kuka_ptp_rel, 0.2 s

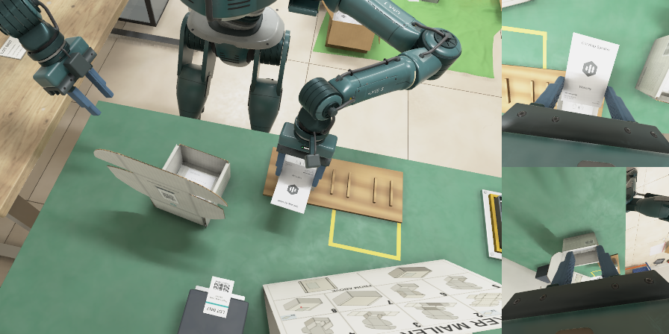R joints 121 52 -114 108 -57 65 -36, 444 -156 213, 5 42 -90, -99 12 0, 40. L joints 73 64 -71 116 75 -86 45, 457 281 109, 25 -2 -97, -9 -100 0, 73. Torso joints 361. Base. Camera 849 246 829, -47 -9 -88, -23 97 3

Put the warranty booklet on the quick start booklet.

R: PTP_REL {A1 0.18, A2 -0.02, A3 0.11, A4 -0.08, A5 0.16, A6 0.22, A7 0.03}
L: PTP_REL {A1 2.78, A2 -9.15, A3 -2.40, A4 -3.19, A5 -1.31, A6 -1.64, A7 4.53}
L: GRIP(70.2)
SET_torso({t1 -1.8})
